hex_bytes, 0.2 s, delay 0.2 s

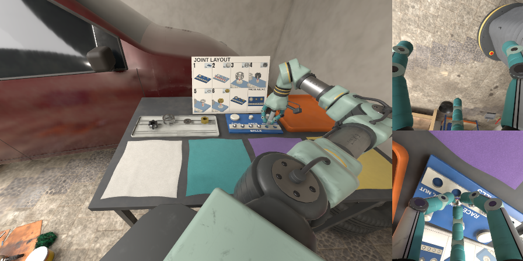R 349 437 546, 0 100 0, -100 0 -3, 14, tips 0 -15 147, 13 7 147, -13 8 147. L -489 317 -198, 0 100 0, 62 0 79, 142, tips 0 82 147, 71 -41 147, -71 -41 147. Base. Head -52 42. Camera 488, 0 67 74, 100 0 0

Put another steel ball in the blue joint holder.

80380582F800800800FFF800800800800800800800800800800800800800800800000800800800800800800800800800800800800800800
